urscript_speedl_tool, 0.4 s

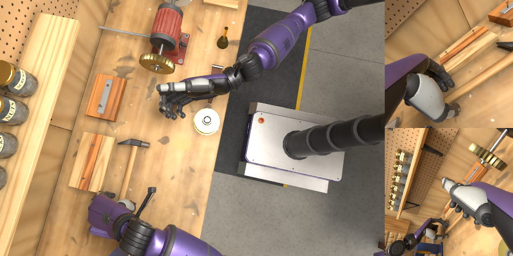R -44 865 158, -42 -7 -91, -87 31 38, 0, tips 113 167 139, 41 141 184, 8 147 194, -23 137 185, -55 120 159. L -301 1045 -148, 0 100 0, 98 0 -22, 55, tips 27 -41 217, 41 -122 219, 11 -123 219, -17 -71 116, -37 -68 105. Camera 1077, 0 99 15, 100 0 0

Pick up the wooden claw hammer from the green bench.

speedl(in_tool([0.000, 0.000, 0.000, 0.00, 0.00, 0.00]), a=5) # right
rq_move(255) # right
set_thumb([0.000, 0.000, 0.000]) # right
set_index([0.000, 0.000, 0.000]) # right
set_middle([0.000, 0.000, 0.000]) # right
set_ring([0.000, 0.000, 0.000]) # right
set_little([0.000, 0.000, 0.000]) # right
speedl(in_tool([-0.002, -0.002, 0.025, 0.00, 0.00, 0.00]), a=5) # left
rq_move(172) # left
set_thumb([0.000, 0.000, 0.000]) # left
set_index([0.000, 0.000, 0.000]) # left
set_middle([0.000, 0.000, 0.000]) # left
set_ring([0.000, 0.000, 0.000]) # left
set_little([0.000, 0.000, 0.000]) # left
